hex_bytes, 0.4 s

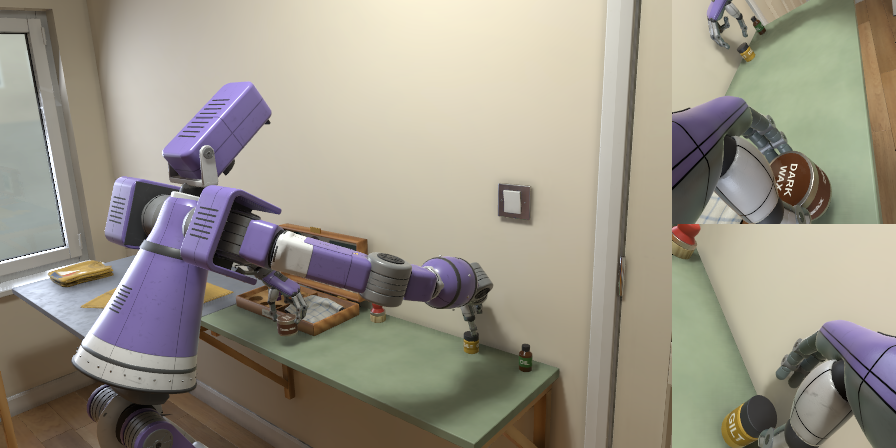R 321 650 1405, 17 97 18, 6 -19 98, 52, tips 15 13 125, 24 81 126, 6 81 126, -10 40 66. L -179 650 1514, 0 100 0, -97 0 25, 52, tips 15 -11 124, 24 -78 125, 7 -78 125, -10 -40 59. Base. Camera 730, -2 24 97, 100 6 0

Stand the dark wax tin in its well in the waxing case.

8008008008008008007348008008008008008008008008008008008004138F07548008008009EB8008008008008008008008008008007F37E7800800800
